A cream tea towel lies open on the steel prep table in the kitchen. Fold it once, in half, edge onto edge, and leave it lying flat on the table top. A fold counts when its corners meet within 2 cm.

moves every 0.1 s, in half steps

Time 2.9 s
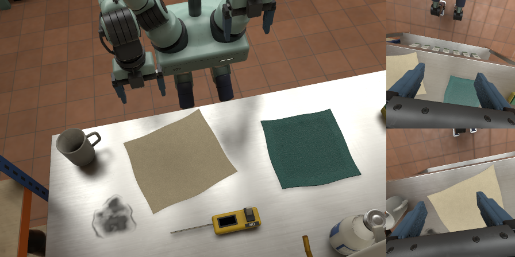C559 R453666375500600500598500519094e429616445 L523647407500600500598500519094e550611474

R500500500500500500460 L500500500500500500460
R498502495497492501460 L494506495499506497460
R496506489494480504461 L487512485498514495461
R494510481491466504500 L479522476496524491500
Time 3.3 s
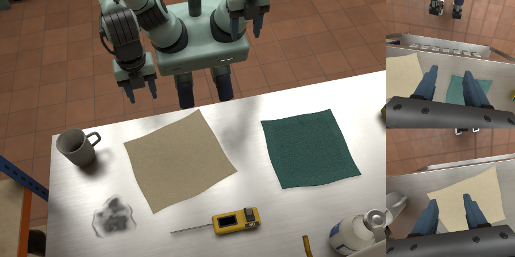C559 R453667373499600498597501526048e429616445 L521648406502600499599498514048e549611473

R492512476488456505500 L474528467495530488500
R490514470485450508500 L470534462493536487500
R489516468482444509500 L467538459492540485500
R488518465482440509500 L463542457490544484500
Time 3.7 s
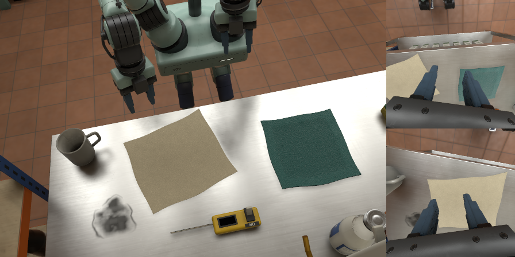C559 R451670368497599488583509555048e429616446 L516655399510599494599490491048e545612468

R488520465482436509500 L461544453490546484500
R488524462481434511500 L458550450491546482500
R486528462479432510500 L458554450491548482500
R487532460479430510500 L456558449489550481500
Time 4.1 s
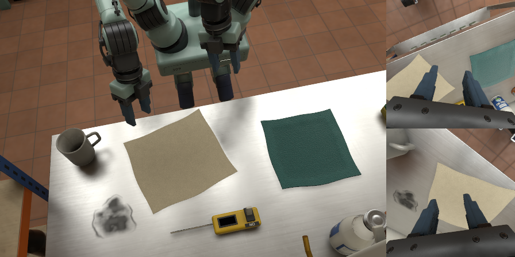C559 R449674361499597475553522582048e427615447 L509664390518597484590478463048e540614462

R486536462479430510500 L458560450489550481500
R488536462479430510500 L458562450491548482500
R488538462479430510500 L458564450491548482500
R488538462481432511500 L460564451490546484500
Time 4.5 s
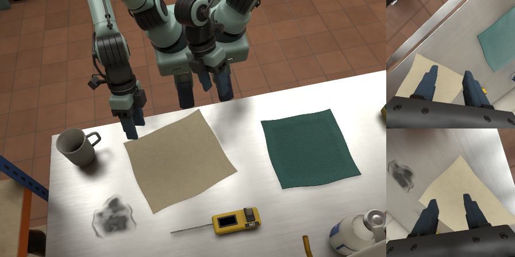C559 R447681354507593464512535593048e425616448 L501675381522594472572465440048e535617457

R488540465481436511500 L461564453490544484500
R489540468482442509500 L465562458492542485500
R490538470485446508500 L466558461491540487500
R489534472486452506500 L471552463493534487500
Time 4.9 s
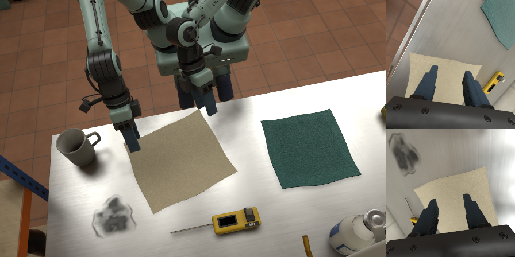C559 R445688348516590459477544587048e423618445 L495686373522590462550456426048e530620452

R490528475487456507500 L475544470494530490500
R493522483491468504500 L482532478495520493500
L490516488497512496500
R501504498
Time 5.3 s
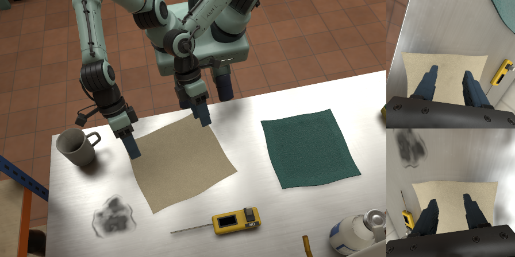C559 R444692345521588457461548579048e422620442 L492692369521588457539452421048e528622449

L500500500
hold
R500500500
R500516500 L502516501
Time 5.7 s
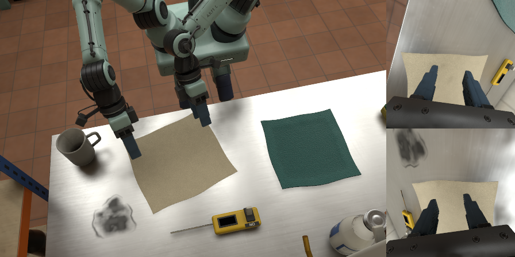C559 R444692345521588457461548579048e422620442 L492692369521588457539452421048e528622449

R498542499 L502542501
R497556501 L502556501
R496550498 L500550500
R498530499 L500530500
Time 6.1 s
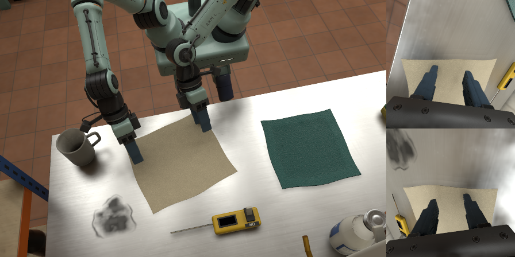C559 R444700345521588458461548579048e421622440 L492700369521588457539452421048e527624447

R500514500 L502514501
hold
R499506502500500500500
hold
hold
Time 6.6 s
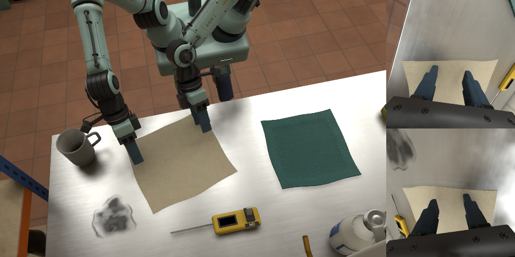C559 R444701345521588457461548578047e421622440 L492701369521588457539452421047e527624447

R499506502 L502504501
R497506514498504499500 L502504505496502498500
R495504529495508497500 L504502513493508496500
R494502548491514496500 L505502525489514495500
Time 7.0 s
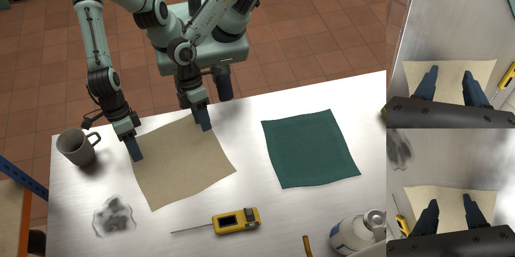C559 R443700348521586454464550578047e421620442 L492701371521586454536449422047e528623448

R492502561489518495500 L504500531486518493500
R492502570487520494500 L505500534484520492500
R492502574486522493500 L507500535481522493500
R493502577485522495500 L507500535481522493500
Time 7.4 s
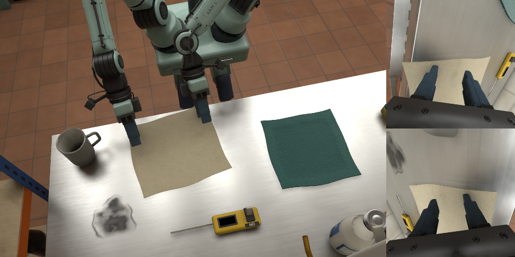C559 R442700360518581444475559577047e421614454 L493700376518580442524440424047e531618454

R493502572485522495500 L505500534482520496500
R496502561488518496500 L504502529487518496500
R496502547491514496500 L503502521488512496500
R498496530496506496500 L502496514491506496500
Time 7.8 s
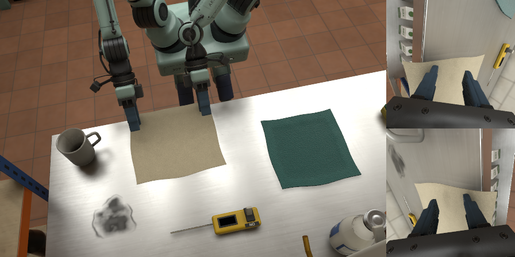C559 R441699370513576436485565574047e423610466 L494699381513574434515432428047e534615460

R498490517496498494500 L502490510494500495500
R499484506497494492500 L501484507496496494500
R499482506498492490500 L499480506496496494500
R496486525496492489500 L495486524495496493500
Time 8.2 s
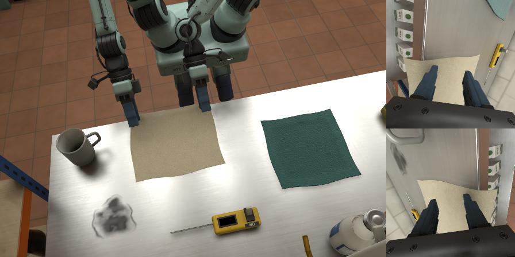C559 R440696372519574435486567573048e419610470 L494696383517571432514430430048e533614461

R494492548494490490500 L492494547492494494500
R489500566492490489500 L487500565490494493500
R488504568492490489500 L487504570488494492500
R490526555491490487500 L490526555487494491500
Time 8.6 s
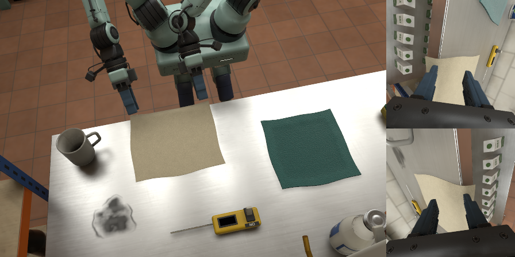C559 R439696383528569433486572568048e409613481 L492696394523566428513425435048e531612464

R493552541489490486500 L493552541485492490500
R498568521487488487500 L497566519482492491500
R504558484481490488500 L502556483479494492500
R510536458482494491500 L508534457477496493500
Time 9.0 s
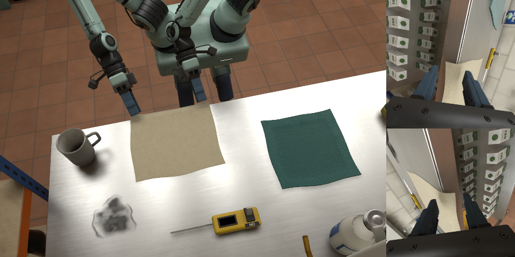C559 R438706385538559429488579560048e392625482 L491707396530555422511417445048e520616459

R510508458485498495500 L510506458482498496500
R505484476 L505484476487500498500
R502466496496500500500 L502464496
R499462506 L499460506498500499500
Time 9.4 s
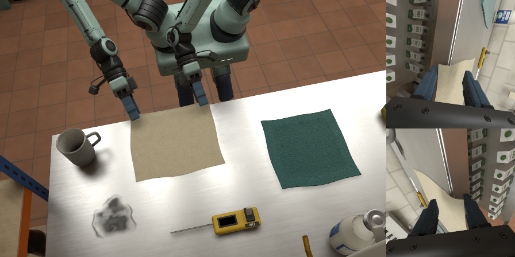C559 R439704381539555426489582556048e388629478 L492704391531549418510413451048e518618457

R499474506 L499472506
R499488502
hold
hold
hold
